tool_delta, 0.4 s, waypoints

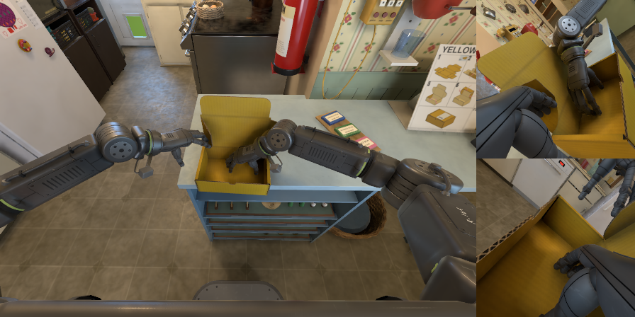R 17 531 350, -1 100 1, -99 -1 15, 74, tips 12 -4 104, 17 81 106, 4 83 104, -10 83 103, -23 83 88. L -128 436 347, 28 94 19, -78 34 -52, 81, tips 12 9 104, 20 -86 105, 3 -85 106, -10 -88 102, -23 -86 87. Base. Head 0 52. Camera 1344, 0 80 60, 100 0 0

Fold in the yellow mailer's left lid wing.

R500499510501501500499t501501500i500502500m499500501r500500500l500500500 L501498501500500498500t500500500i499499500m501497499r500500500l500499499 B500500500
